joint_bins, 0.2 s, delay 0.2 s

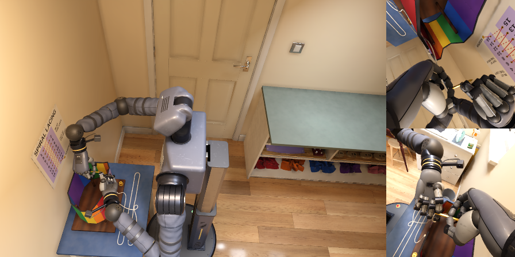R joints 66 20 -61 94 92 -86 -14, 438 23 408, -29 -10 -95, 3 99 -11, 0, tips 18 37 106, 19 52 108, 7 44 68, -10 42 60, -22 40 54. L joints -5 27 -21 128 74 -44 137, 412 11 413, 37 -81 45, -15 43 89, 0, tips 17 -36 106, 19 -52 107, 7 -43 69, -10 -41 61, -21 -40 55. Torso joints 923. Base. Camera 46 649 1600, -4 -61 -79, -100 -3 7

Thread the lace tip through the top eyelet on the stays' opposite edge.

128 128 128 128 128 128 128 18 128 126 128 127 133 128 128 127 130 128 128 130 128 128 129 128 128 128 128 128 128 128 0 128 128 128 128 128 128 128 128 128 128 128 128 128 128 128 128 128 128 128
